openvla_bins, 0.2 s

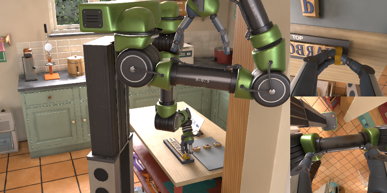R 156 -138 857, 1 94 34, 96 8 -26, 126, tips 0 -75 146, 12 74 147, -12 74 147. L 247 340 1789, 0 92 39, 35 37 -86, 9, tips 0 12 143, 12 -14 145, -12 -14 145. Base. Camera 1791, -1 -94 -33

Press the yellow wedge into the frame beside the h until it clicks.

128 128 127 128 128 128 255 128 128 128 128 128 128 128 128 128 128 131 129 128 128 128 0 128 128 128 128 128 128 128 128 128 128 128 128
